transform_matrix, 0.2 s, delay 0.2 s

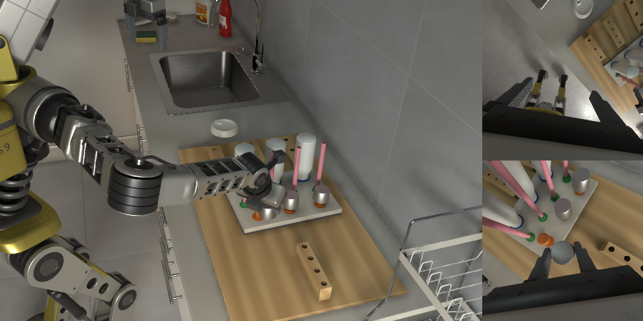R 341 -523 119, 51 10 -86, 18 -98 0, 43. L 400 -50 396, 0 0 -100, 0 -100 0, 110. Base. Camera -454 -1072 949, 63 51 -58, 64 -77 2
right matrix: 0.843 0.182 0.506 0.341 0.155 -0.983 0.096 -0.523 0.515 -0.003 -0.857 0.119; gripper: 0.043
left matrix: 1.000 0.000 0.001 0.400 0.000 -1.000 0.000 -0.050 0.001 0.000 -1.000 0.396; gripper: 0.110
base: 0.000 0.000 0.000

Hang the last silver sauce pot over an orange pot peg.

right matrix: 0.793 0.368 0.485 0.371 0.315 -0.930 0.191 -0.473 0.521 0.001 -0.854 0.115; gripper: 0.040
left matrix: 1.000 0.000 0.000 0.401 0.000 -1.000 0.000 -0.050 0.000 0.000 -1.000 0.396
